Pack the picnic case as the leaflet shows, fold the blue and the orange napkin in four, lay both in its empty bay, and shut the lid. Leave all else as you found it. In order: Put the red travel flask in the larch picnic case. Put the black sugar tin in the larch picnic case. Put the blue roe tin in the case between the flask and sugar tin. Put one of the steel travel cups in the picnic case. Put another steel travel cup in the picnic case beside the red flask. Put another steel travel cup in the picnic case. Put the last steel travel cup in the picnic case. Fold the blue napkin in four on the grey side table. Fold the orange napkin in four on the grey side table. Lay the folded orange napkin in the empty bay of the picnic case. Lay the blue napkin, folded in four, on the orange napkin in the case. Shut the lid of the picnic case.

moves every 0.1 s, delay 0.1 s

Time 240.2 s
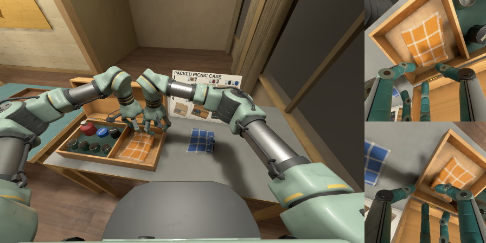C546 R473613345495600501401495516048t500468647i528516646m472516647e544562323 L449613348504600499401504516048t500532647i527484646m473484646e392560306 E500546

R568502499 L568502500
R568504501499501499500 L568504502
R568506504 L567507505
R567510508 L565511510500501500500
R566514511500501500500 L563515514
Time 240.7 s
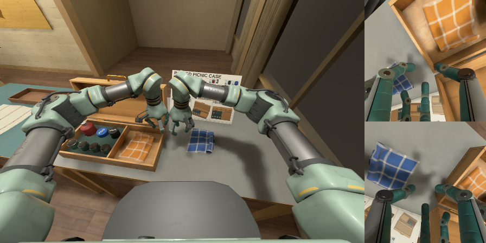C546 R500614345495600501402495517048t500468647i528516646m472516647e569564322 L476614349504600499401504517048t500532647i527484646m473484646e412562317 E500546

R564518514 L559520520
R561522517500501500500 L556523524501501499500
R559525521 L552526527
R556527523 L548527529501501499500
R555528524500501499500 L544527530501501500500
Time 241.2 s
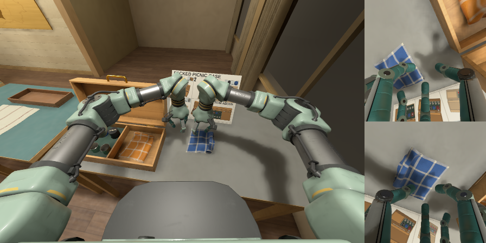C546 R525622351495600501402495518048t500468647i528516646m472516647e589567316 L499622357504600499402504518048t500532647i527484646m473484646e436566322 E500546

R552527523 L541526529
R545524520 L535522525501501500500
R536518516501501500500 L527518519
R522511509 L516510511
hold
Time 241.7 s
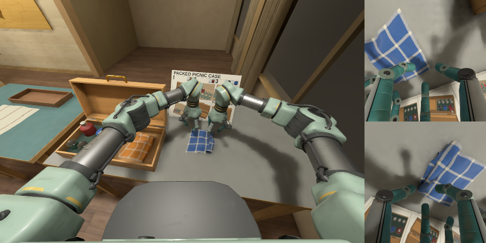C546 R545633360495600500402495519048t500468647i528516646m472516647e598571310 L516633369504600498402504519048t500532647i527484646m473484646e462570321 E500546

L500500500
hold
hold
hold
hold
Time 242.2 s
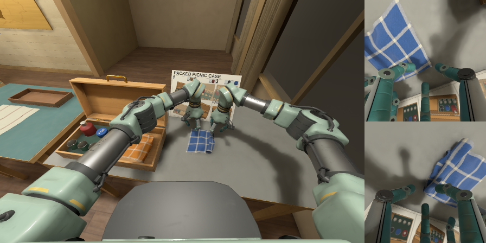C546 R548634362495600501402495520048t500468647i528516646m472516647e599572310 L518634370504600499402504519048t500532647i527484646m473484646e466570320 E500546

hold
R497498499 L497498498
L496498497
hold
hold
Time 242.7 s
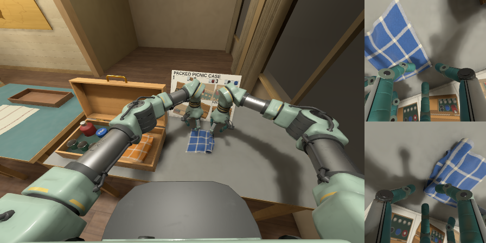C546 R547634362495600501402495520048t500468647i528516646m472516647e599572310 L517634370504600499402504519048t500532647i527484646m473484646e465570320 E500546

R498499499
hold
hold
R498507501500501500500 L498507498500501500500
R497516502500502500500 L497517499500502500500
R497524503 L497525498
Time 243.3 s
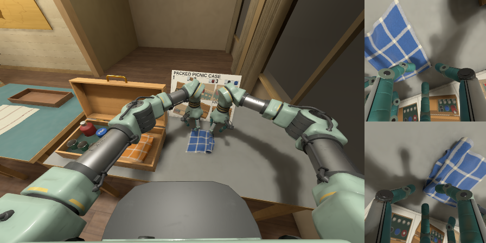C546 R547635362495600501402495520048t500468647i528516646m472516647e598572310 L517635370504600499402504519048t500532647i527484646m473484646e465570320 E500546

R497526502500502499500 L497527499500502499500
R498523501 L497524498500502499500
R498519499 L498518498
R499512499500501500500 L498510498
L498504498501501500500
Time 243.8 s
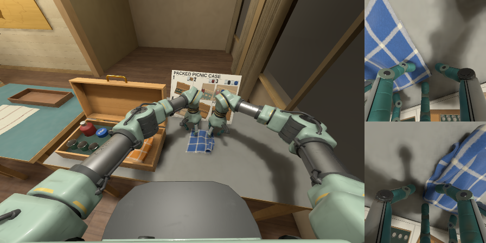C546 R546645363496600501403496522048t500468647i528516646m472516647e595578310 L516645370505600499403505522047t500532646i527484646m473484646e467576318 E500546

hold
hold
Rt500499500 Li501500501
hold
Rt500502500i498499500m503498499 L499503498t500499500i499501500m502501500
R498503499t500505499i494496498m507496498 Lt500495499i494504498m506504498
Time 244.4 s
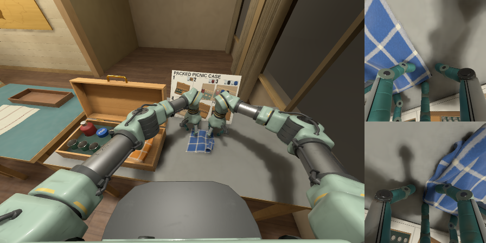C546 R546646364496600501403496523047t500468646i528516646m473516646e595579311 L516645371504600499403504523047t500531646i527484646m473484646e467576319 E500546

Rt500508498i491495497m510494497 L500503498t500493498i491506497m509505497
R497504499t500509498i490494497m509495497 Lt500492498i490506497m510505497
R497503499t500506499i494497498 L501502498i494504499m506503499
Rt500505500i494497499m505497499 L501502498t500495499i495503499m505503499
Ri497499500m503498500 Lt500496500m502502500
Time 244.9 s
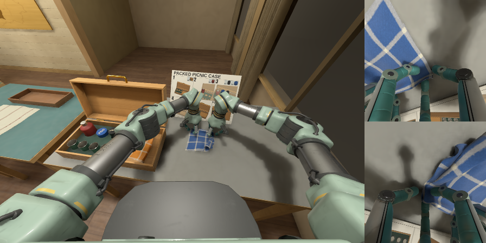C546 R546646364496600501403496523026t500477644i518510643m483510643e595579311 L517646371504600499403504523027t500524644i517490643m483490644e468576319 E500546

R497502499t500504499i496498499m504498499 L501501497t500495500i496502499m504502499
Rt500503500i498498500m502499500 Lt500496500i496502499m504502499
R496502499t500504499i496498499m504498499 Lt500496499i496502499m505503498
Rt500502501i498499500m501499500 L501501498t500496500i496502500
Rt500503500i497498499m503498499 Lt500497500i497502500m504502499
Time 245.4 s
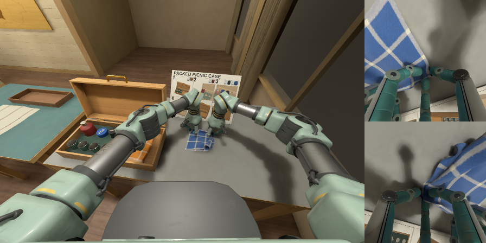C546 R545646364496600501403496523017t500481643i514508643m487508643e594579311 L517646370504600499403504523017t500518643i513492642m486492643e468576318 E500546

R497501498t500502501i499499500m501499500 L501501497i497502500m504502499
Rt500504500i497498499m504498499 Lt500497500i497502500m504502500
R496501499i497498499 L501501497i497501499m504502499
Rt500503500i496498499m504498499 Lt500497500
R497502499t500503500 L501501497t500497499i497501499m504502498
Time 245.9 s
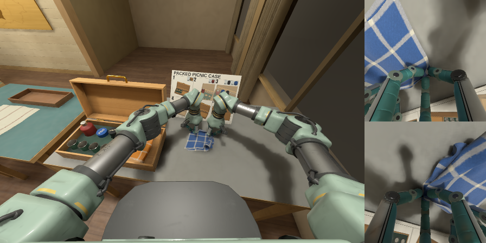C546 R545646364496600501403496523011t500485643i511506642m489506642e594579311 L518646370504600499403504523010t500515644i510495642m489494643e469576318 E500546

R497502499m503498499 Lt500497500m504502499
Ri497498500m504498499 L501501497i498501500
R496502499t500503499i496498499 Lt500498500i498501500
L501501498t500498500i498501500m503502499
R496502499t500504499m504498498 L501501498i497501500m504502499
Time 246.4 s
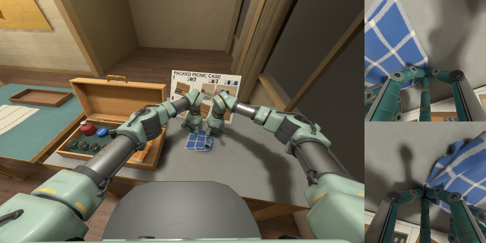C546 R544646364496600501403496523009t500486644i510506643m490505643e593579312 L518646370504600499403504523005t500512643i508496642m491495643e470576318 E500546

Ri496498499 L502501497t500498500
R497502499 Lt500497499i497501499m504502498
Rm505498498 L501501497m505502498
Rt500504499 Li496501499
hold
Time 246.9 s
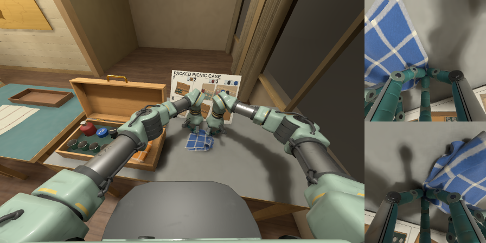C546 R544646365496600501403496523008t500487644i509506643m490505644e593579312 L519646370504600499403504523004t500512644i508497643m492496643e471576318 E500546

R498502498
Ri496497498m505497498 Lt500496499
Rt500505499
R498501498 L499500498
R498496498m506497497 L499495498i496502498m505502497
R498489498t500505498i495497498 L499488498
R498481498t500505498 L499480497
R499471497t500505498i495497498m507497497 L498470496i495502498
R499459495 L498459493t500496499
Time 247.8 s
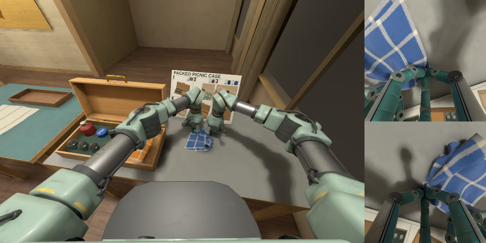C546 R543643364496600501403496523005t500488644i508505643m491505644e593578311 L519643370504600499403504523003t500511644i508496643m492496643e469575318 E500546

R498448492 L498448491
R498440490t500505498i495497498 L497440489m506503498
R498436489m507497497 L497436488t500496498
R497434488 L497435488
R496434487i494497497 L496434487t500495498i494503497m506503497
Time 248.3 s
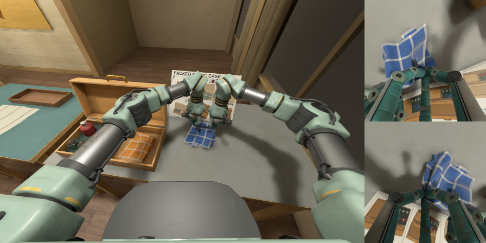C546 R543620361496600501403496523004t500489644i508505644m491505644e597564312 L519620366504600500403504523003t500510645i508496644m492496644e461561322 E500546

R492436484t500505498m507496496 L492436484
R485440481 L485440480
R474450475500499500500 L473450475499499500500
R463461470 L463461470i493503497m506503497
R455475467i494496497e476494511 L454475466e444496500
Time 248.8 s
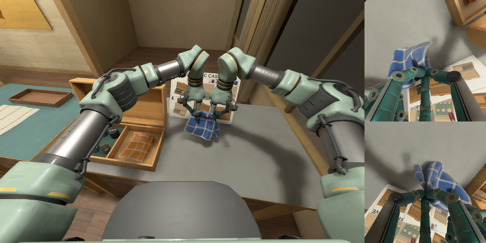C546 R536598353496600501403495522004t500490645i508505644m491505644e596550313 L512597359504600499403504523003t500510645i508496644m492496644e449548324 E500546

R450486466500499500500 L450486465500499500500e443502498
R448495466 L448495464
R448499465499498500500m508496496 L448499464500499500500m507504496
R448499465 L448499464499499500500
R448499465 L447500464499498500500
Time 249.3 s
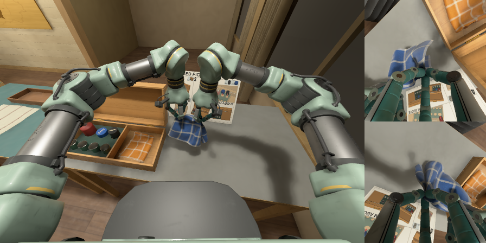C546 R516594340496600501402496520004t500489645i508504644m491504645e584551319 L492594345505600500402505521003t500510645i508496644m492496644e425549321 E500546

R448500465500499500500t500506498 L447500464
R448500466500499500500 L447500464
R448500465 L448500464
R448500466500499500500t500506497i493496496 L448500464499499501500
R449500465 L449500464
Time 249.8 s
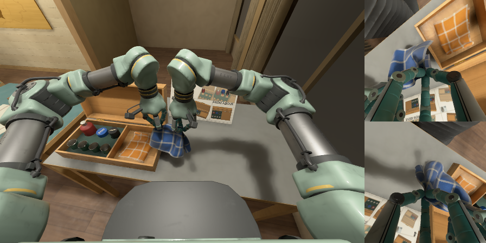C546 R496595327496600501402496519004t500490645i508505644m492505645e566553323 L471594331505600500402505520003t500510645i508496644m492496644e403551313 E500546

R449500466500498501500 L449500465500498501500
R449500465 L449500465
R449500466 L449500465
R449500466500499500500 L449500464499499500500
R450500466500499500500 L449500464
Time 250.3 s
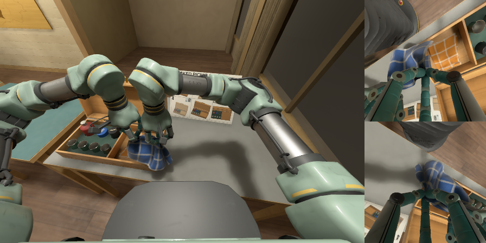C546 R477595315496600500402496518004t500490645i508505644m492505645e549554324 L453595319505600500402504518003t500510645i508496644m492496644e387552302 E500546

R450500465 L450499464499499500500
R450500465500498501500 L450500465500499501500
R452500467 L452500466
R456500470 L456500469500499501500
R466499476 L465499475
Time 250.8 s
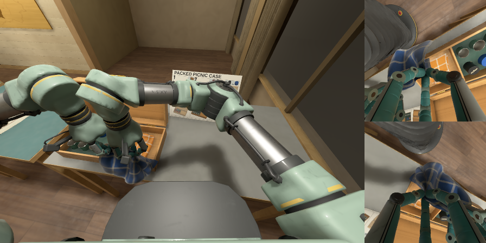C546 R457596302496600500401496516003t500490645i508505644m492505645e527554320 L432596306504600500401504517003t500510645i508496644m492496644e369553282 E500546

R476499482 L476499482
R487499490 L487499489
R495499495
hold
hold
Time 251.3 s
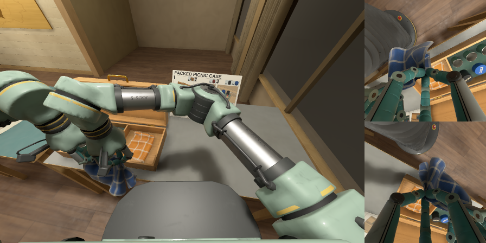C546 R449596297496600500401496516004t500490645i508505644m492505645e517553316 L424596301504600500401504516003t500510645i508496644m492496644e362553269 E500546

L501498499500499500500
hold
R502499498
hold
R503499499
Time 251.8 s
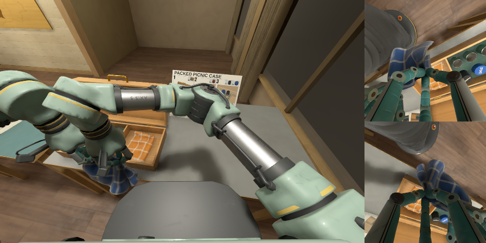C546 R448596297495600500401495515004t500490645i508505644m492505645e516553316 L424596301504600499401504515003t500510645i508496644m492496644e362553268 E500546

hold
hold
hold
hold
hold
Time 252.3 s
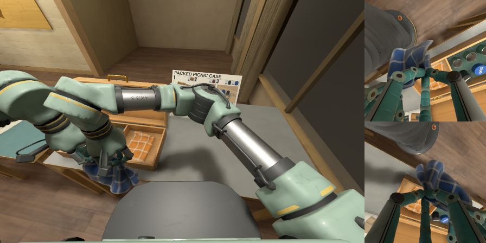C546 R449596297495600500401495515004t500490645i508505644m492505645e517554316 L424596301504600499401504515003t500510645i508496644m492496644e362553268 E500546

hold
hold
hold
hold
hold
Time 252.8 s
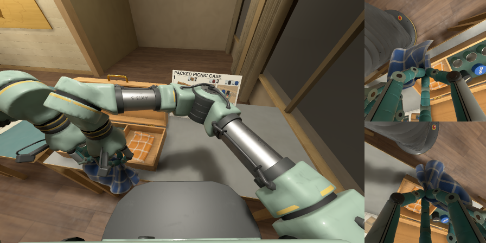C546 R449596297495600500401495515004t500490645i508505644m492505645e517554316 L424596301504600499401504515003t500510645i508496644m492496644e362553268 E500546

hold
hold
hold
hold
hold
hold
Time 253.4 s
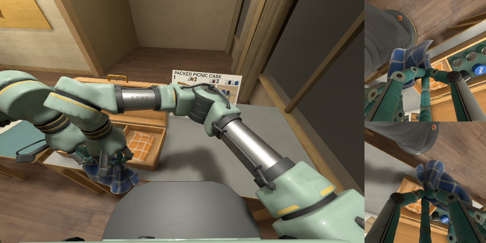C546 R449596297495600500401495515004t500490645i508505644m492505645e517554316 L424596301504600499401504515003t500510645i508496644m492496644e362553268 E500546

hold
hold
R508495504501499499500 L508497504500500499500
R515492509501499498500 L516495509500500498500
R524488517500500497500 L525493516500500496500
R530487522500500497500 L531490521499500496500
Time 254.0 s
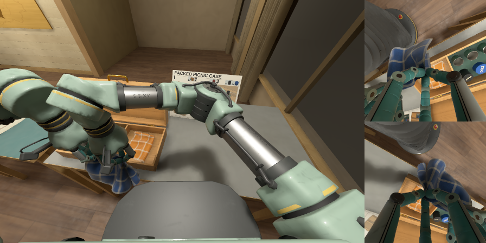C546 R451595298497600501401497515004t500490645i508505644m492505645e518552317 L426595302506600499401506515003t500510645i508496644m492496644e363553270 E500546

R535484526499500496500 L536488525499500495500
R539483527499500495500 L539487527499500495500
R543483525499501493500e533484509 L543489526499501493500
R546485521499503491500e531483507 L547492523499502491500
R549487516499504489500 L550496519499504489500
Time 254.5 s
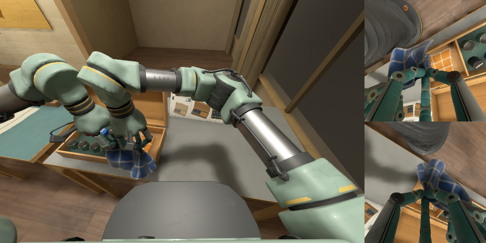C546 R466589308503600499401503515004t500490645i508505644m492505645e530546320 L441591312513599498402513516003t500510645i508496644m492496644e371553285 E500546

R550489512498505488500 L553499516499505488500
R551489509498505487500 L554501514498505488500
R552489508497505487500 L556501513498505487500
R553490508497505487500 L557502513497505487500
R553490508497505487500 L557502512497505487500
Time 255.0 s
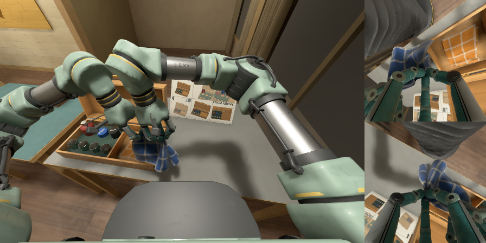C546 R488585314521598495405522522004t500490645i508505644m492505645e545537322 L464591319530595493407531522003t500510645i508496644m492496644e386560301 E500546

R552492507496505487500 L557503511497505487500
R552493506496505488500 L557504509496505487500
R552496502496505488500 L558506506496505488500
R553500498496506488500 L559509502496505488500
R552503494496506489500 L559512498496505489500
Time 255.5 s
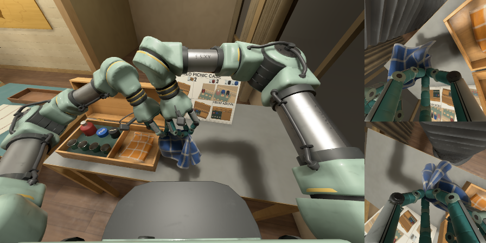C546 R509583316537592488412539527003t500490645i508505644m492505645e557530321 L487594323545588485416548526003t500510645i508496644m492496644e401569310 E500546

R551505492495506490500 L558514495496505490500
R547505492495505491500 L553513495496505491500
R543505492496504491500 L548512495496504492500
R536504493496503493500e522494495 L540510495496503493500
R528503494497502494500 L532508495497503494500
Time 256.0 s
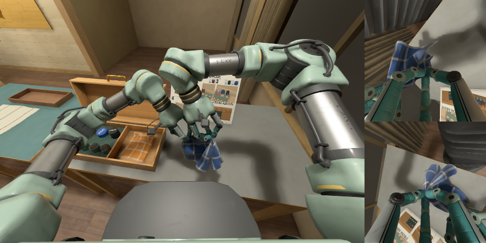C546 R527585313547586480419551530003t500490645i508505644m492505645e569530319 L508599321554581476424559528003t500510645i508496644m492496644e415579315 E500546

R517502496 L520504496
R509500497499501498500
L503499499500500499500
hold
L500499499
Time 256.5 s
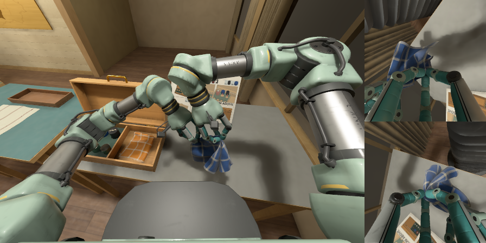C546 R532586312549584478421554530003t500490645i508505644m492505645e572529319 L513600321556578474427562528003t500510645i508496644m492496644e419581316 E500546

hold
hold
hold
R499500499 L501499499
hold
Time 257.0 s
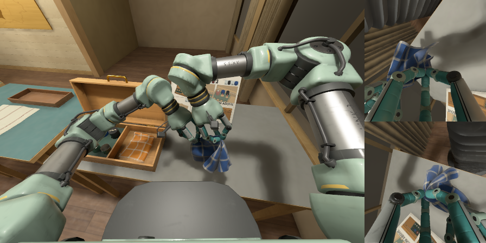C546 R532586312549584478421554530003t500490645i508505644m492505645e572529319 L513600321557578474427562528003t500510645i508496644m492496644e419582316 E500546

hold
hold
L500499499
hold
hold
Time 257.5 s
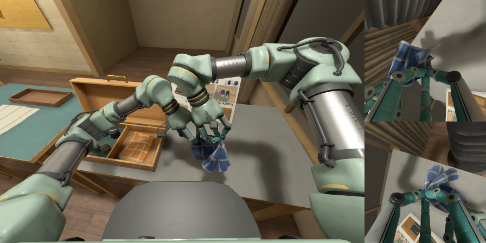C546 R532586312549584478421554530003t500490645i508505644m492505645e572529319 L514601321557578474427562528003t500510645i508496644m492496644e419582316 E500546

hold
hold
hold
hold
hold
hold
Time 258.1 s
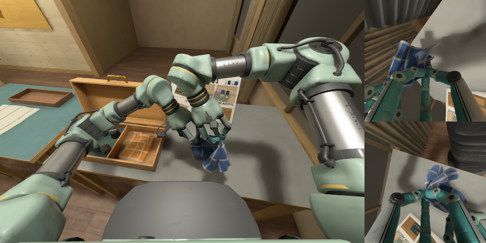C546 R532586312549584478421554530003t500490645i508505644m492505645e572529319 L514601321557578474427562528003t500510645i508496644m492496644e419582316 E500546

hold
R500505498501496500500 L498505495501496500500
R500512498502492500500 L496512491501491500500
R500520498502485500500 L495521486502485500500
R500526498502481500500 L495526483502480500500
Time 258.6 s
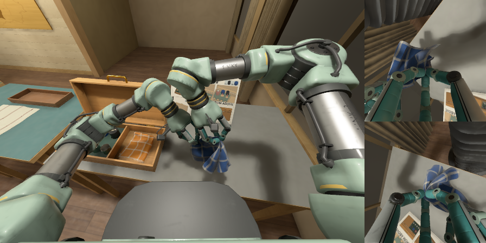C546 R532588312550584481420554527003t500490645i508505644m492505645e571529319 L513603319558579478425562524003t500510645i508496644m492496644e418583315 E500546

R501530500502478500500 L496530483502478500500
R502533503501478500500 L498532486502477500500
R503536510501480501500 L500534495501480500500
R503537516500484501500 L502536504500484501500
R504538520500488502500 L503536512500488502500
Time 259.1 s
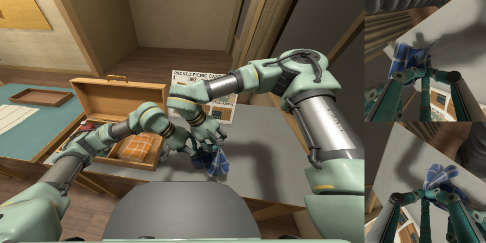C546 R532601315553585497416553504003t500490645i508505644m492505645e569535321 L512616316561579497421561503003t500510645i508496644m492496644e413595307 E500546

R503538523500491503500 L502536516500491503500
R503537525501492505500 L501534518501492504500
R502536527501493506500 L500532520501493505500
R501534527501494507500 L499530521501494506500
R501534527500494508500 L498528521501495508500
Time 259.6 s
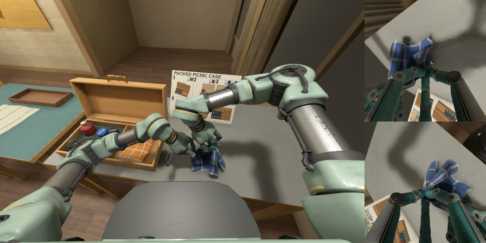C546 R533617325549587504413549493003t500490645i508505644m492505645e571544322 L512630323558582505419558493003t500510645i508496644m492496644e414602303 E500546

R501533525500494512500 L497524520500495512500
R502533524499494516500 L496520518499494517500
R503532522498495520500 L496515516497494520500
R503532521496495523500 L496513514496494523500
R503530518496495524500 L498510512495495523500
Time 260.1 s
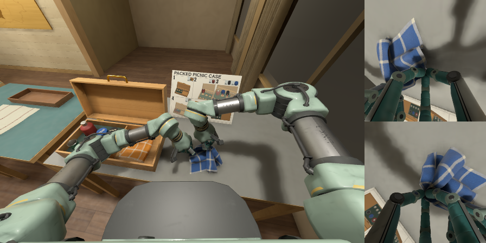C546 R533631335531595505406532486003t500490645i508505644m492505645e580555320 L510640331540591507410541486003t500510645i508496644m492496644e419600307 E500546

R503527515496496523500 L498507510495496523500
R503523511496497521500t500501499i498499498m503498498 L499504507496497521500t500500499i498500499m502500499
R502518508497498517500t500491501i507504501m493504501 L499502505497497518500t500509501i508495501m492495501
R501511505498498512500t500485501i513508502m487508502 L500501503498498512500t500515501i514491502m486491502
R500505502499499506500t500485501i514509502m485509502 Lt500514502i514491503m486491503
